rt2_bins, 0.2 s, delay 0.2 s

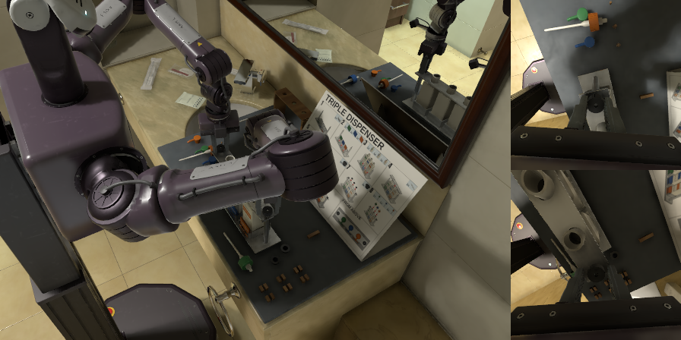R 416 -132 175, 0 0 -100, 91 -42 0, 36. L 416 137 173, 0 0 -100, 94 -34 0, 24. Base. Camera 31 -716 1080, 35 58 -73, 87 -50 1

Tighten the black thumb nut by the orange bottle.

0 128 128 128 128 128 81 216 128 128 128 128 128 79 255 128 128 128
